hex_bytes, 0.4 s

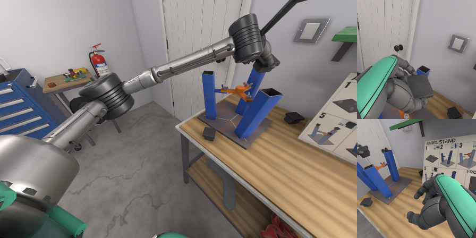R 460 225 25, -63 58 52, 57 -12 81, 18, tips 15 24 124, 15 70 125, 6 44 74, -10 40 66, -21 39 59. L 279 120 420, 77 60 23, 8 26 -96, 32, tips 14 -15 124, 14 -80 125, 7 -45 63, -10 -43 56, -22 -42 51. Base. Head 21 32. Camera 474, -4 65 76, 100 6 0

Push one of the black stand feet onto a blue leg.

800800800800800800D0E80080080080080080080080080080080080080080080080ABB18046DA794556D1F800800800800800800800800800800800800800800800800800800800800
